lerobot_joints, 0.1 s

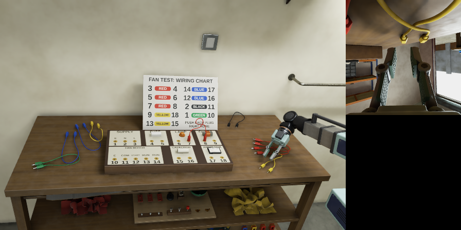R joints -13 79 56 80 49 -103 65, 506 275 46, -50 64 -59, -79 -62 0, 23. Torso joints 647. Base. Camera -572 987 884, 86 -18 -49, -15 -98 9
{"j1.pos": -12.8, "j2.pos": 78.7, "j3.pos": 56.4, "j4.pos": 79.8, "j5.pos": 48.6, "j6.pos": -103.0, "j7.pos": 65.4, "grip.pos": 24, "t1.pos": 646.9, "forward.pos": 0.0, "left.pos": 0.0, "turn_left.pos": 0.0}

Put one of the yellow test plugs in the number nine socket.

{"j1.pos": -15.2, "j2.pos": 76.4, "j3.pos": 50.6, "j4.pos": 73.9, "j5.pos": 49.5, "j6.pos": -98.9, "j7.pos": 66.0, "grip.pos": 24, "t1.pos": 646.9, "forward.pos": 0.0, "left.pos": 0.2, "turn_left.pos": 0.0}
